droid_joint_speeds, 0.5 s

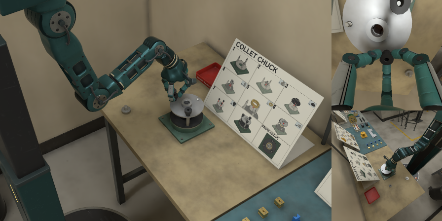R joints -3 7 104 -16 -75 -156, 479 -9 970, -1 0 -100, -93 37 1, 21, tips 0 -20 152, 16 9 152, -16 9 152. Torso joints 836. Base. Camera -266 -998 2101, 41 58 -70, 81 -59 -1

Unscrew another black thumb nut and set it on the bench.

[0.04, -0.01, 0.05, 0.18, 0.02, -0.27, 0.96, 0.000, 0.001, -0.003, -0.001, 0.003, 0.001, 0.000, 0.004, 0.000, 0.000, 0.000, 0.000, 0.000]
